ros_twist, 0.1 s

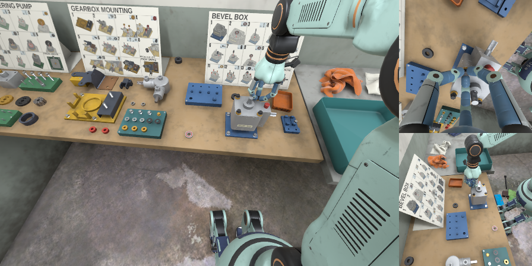R 469 -9 142, 0 0 -100, -98 20 0, 7, tips 0 -11 146, 11 5 147, -9 6 146. Camera 48 210 560, 53 0 -85, 0 -100 0

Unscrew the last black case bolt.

twist: {linear: {x: 0.001, y: 0.001, z: 0.010}, angular: {x: 0.00, y: 0.00, z: -0.21}}
gripper: {position: 0.000}
thumb: {thumb_x: 0.000, thumb_y: -0.041, thumb_z: 0.020}
index: {index_x: 0.056, index_y: 0.031, index_z: 0.026}
middle: {middle_x: -0.056, middle_y: 0.020, middle_z: 0.026}
